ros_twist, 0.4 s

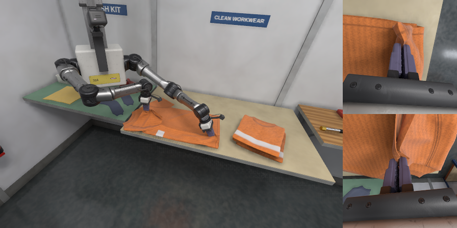R 370 224 921, 0 0 -100, 86 -52 1, 4. L 709 546 868, 34 37 -87, 73 -68 0, 2. Base. Camera 1324 -33 1555, -74 35 -57, 40 92 5

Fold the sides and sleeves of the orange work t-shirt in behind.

right_twist: {linear: {x: -0.043, y: 0.038, z: -0.092}, angular: {x: 0.00, y: 0.01, z: 0.07}}
right_gripper: {position: 0.006}
left_twist: {linear: {x: -0.021, y: 0.017, z: -0.030}, angular: {x: -0.06, y: 0.06, z: 0.13}}
left_gripper: {position: 0.000}
cmd_vel: {linear: {x: 0.000, y: 0.000}, angular: {z: 0.000}}
